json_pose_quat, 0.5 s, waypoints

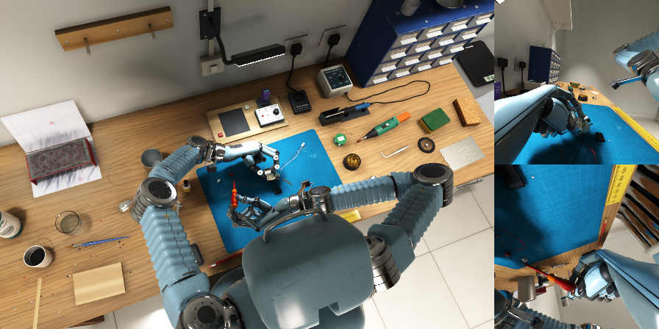R 357 5 122, 76 62 19, -37 66 -65, 15, tips 17 72 126, 25 103 127, 7 103 127, -10 65 57, -22 62 51. L 445 -136 52, -72 -28 -63, -19 96 -20, 16, tips 15 -73 127, 27 -104 128, 8 -106 127, -9 -64 58, -22 -62 51. Camera 100 156 1187, 32 -19 -93, -34 -94 8
{"right": {"position": [0.357, 0.005, 0.122], "rotation": [0.773, -0.410, 0.484, -0.019], "gripper": 0.015, "thumb": [0.017, 0.072, 0.126], "index": [0.025, 0.103, 0.127], "middle": [0.007, 0.103, 0.127], "ring": [-0.010, 0.065, 0.057], "little": [-0.022, 0.062, 0.051]}, "left": {"position": [0.445, -0.136, 0.052], "rotation": [0.406, 0.047, -0.903, 0.134], "gripper": 0.016, "thumb": [0.015, -0.073, 0.127], "index": [0.027, -0.104, 0.128], "middle": [0.008, -0.106, 0.127], "ring": [-0.009, -0.064, 0.058], "little": [-0.022, -0.062, 0.051]}}

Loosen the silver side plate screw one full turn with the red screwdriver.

{"right": {"position": [0.357, 0.005, 0.121], "rotation": [0.772, -0.411, 0.486, -0.017], "gripper": 0.001, "thumb": [0.018, 0.086, 0.121], "index": [0.025, 0.094, 0.125], "middle": [0.006, 0.094, 0.125], "little": [-0.021, 0.062, 0.051]}, "left": {"position": [0.443, -0.137, 0.049], "rotation": [0.405, 0.048, -0.904, 0.132], "gripper": 0.002, "thumb": [0.017, -0.088, 0.121], "index": [0.025, -0.094, 0.125], "middle": [0.007, -0.095, 0.125], "ring": [-0.010, -0.064, 0.058], "little": [-0.021, -0.062, 0.051]}}
